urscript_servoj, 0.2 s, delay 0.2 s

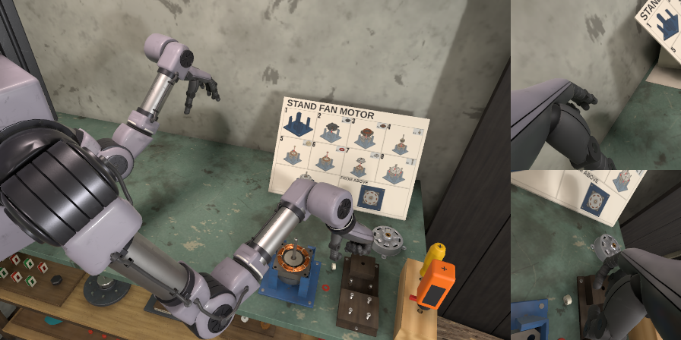R joints 16 14 92 0 -83 9, 524 -406 64, -20 -13 -97, 96 -24 -17, 13, tips 15 27 108, 23 66 109, 5 44 74, -11 40 66, -27 38 60. L joints 34 -17 99 -17 -96 -3, 597 177 236, 0 0 -100, -100 0 0, 96, tips 15 12 123, 26 -105 124, 5 -106 125, -16 -106 122, -40 -102 103. Torso joints 738. Base. Camera -51 -602 810, 58 50 -64, 66 -75 2
servoj([0.2829, 0.2446, 1.6121, -0.0050, -1.4573, 0.1570]) # right
rq_move(221) # right
set_thumb([0.015, 0.027, 0.108]) # right
set_index([0.023, 0.066, 0.109]) # right
set_middle([0.005, 0.044, 0.074]) # right
set_ring([-0.011, 0.040, 0.066]) # right
set_little([-0.027, 0.038, 0.060]) # right
servoj([0.5906, -0.2926, 1.7344, -0.2934, -1.6723, -0.0472]) # left
rq_move(0) # left
set_thumb([0.015, 0.012, 0.123]) # left
set_index([0.026, -0.105, 0.124]) # left
set_middle([0.005, -0.106, 0.125]) # left
set_ring([-0.016, -0.106, 0.122]) # left
set_little([-0.040, -0.102, 0.103]) # left
set_torso([0.738])
set_base([0.000, 0.000, 0.0000])

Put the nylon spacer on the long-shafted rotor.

servoj([0.2741, 0.3057, 1.5969, 0.2335, -1.3786, -0.1146]) # right
set_index([0.022, 0.066, 0.109]) # right
set_middle([0.005, 0.044, 0.075]) # right
set_base([0.000, 0.000, -0.0003])
